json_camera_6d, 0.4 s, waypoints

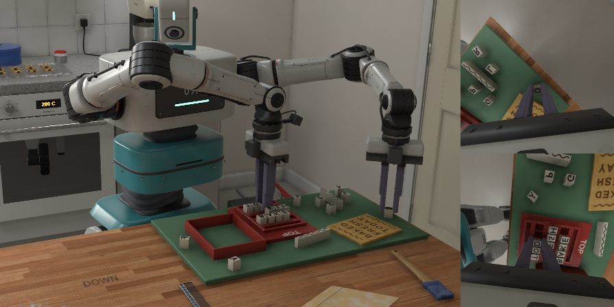R 81 117 1666, -2 95 32, 44 29 -85, 22. L 383 127 1684, -2 95 31, 98 8 -17, 19. Base. Camera 677, 2 -95 -31
{"right": {"position": [0.081, 0.117, 1.666], "rotation": [0.899, -0.117, 0.423, 0.438, 0.294, -0.850], "gripper": 0.022}, "left": {"position": [0.383, 0.127, 1.684], "rotation": [0.187, -0.303, 0.934, 0.982, 0.079, -0.171], "gripper": 0.019}, "base": [0.000, 0.000, 0.000]}

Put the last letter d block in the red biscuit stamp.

{"right": {"position": [0.082, 0.092, 1.647], "rotation": [0.898, -0.116, 0.424, 0.438, 0.294, -0.849], "gripper": 0.022}, "left": {"position": [0.374, 0.089, 1.671], "rotation": [0.186, -0.302, 0.935, 0.982, 0.078, -0.171], "gripper": 0.018}, "base": [0.000, 0.000, 0.000]}
